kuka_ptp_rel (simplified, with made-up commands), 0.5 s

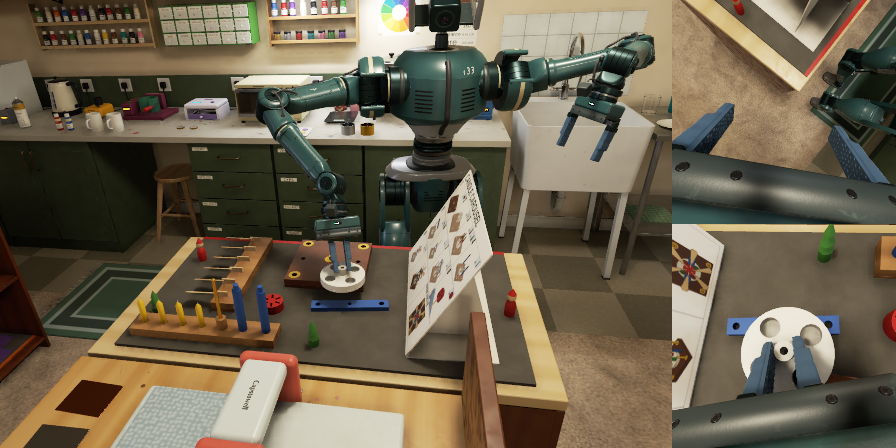R joints 92 63 -123 103 -132 34 58, 530 -323 96, 57 8 -82, 15 -99 0, 21. L joints 135 70 -123 114 -62 78 -36, 401 273 329, 7 -30 -95, -97 -25 1, 110. Torso joints 453. Base. Camera 1512 -319 734, -88 -1 -47, 1 100 -5

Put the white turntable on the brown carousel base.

R: PTP_REL {A1 -0.47, A2 20.76, A3 0.03, A4 18.51, A5 -6.29, A6 2.86, A7 -6.67}
R: GRIP(0.4)
L: PTP_REL {A1 -0.03, A2 -0.01, A3 0.00, A4 -0.05, A5 0.01, A6 -0.01, A7 -0.04}
